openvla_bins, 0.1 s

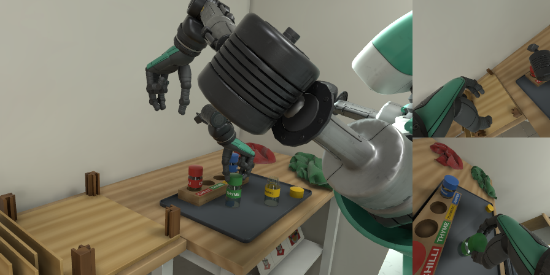R 89 118 1003, -5 97 24, 84 -9 53, 37, tips 15 19 124, 24 71 125, 5 71 124, -10 43 56, -22 42 51. L -80 -70 732, -6 97 23, 78 19 -60, 52, tips 15 -13 125, 24 -80 125, 6 -80 125, -10 -41 66, -21 -39 59. Base. Camera 449, 5 -97 -24

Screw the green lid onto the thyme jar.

128 128 127 126 166 137 58 128 128 128 128 128 128 128 128 128 128 128 128 128 128 128 128 128 128 128 128 128 138 128 128 128 128 128 128 128 128 128 128 128 128 128 128 128 128 128 128
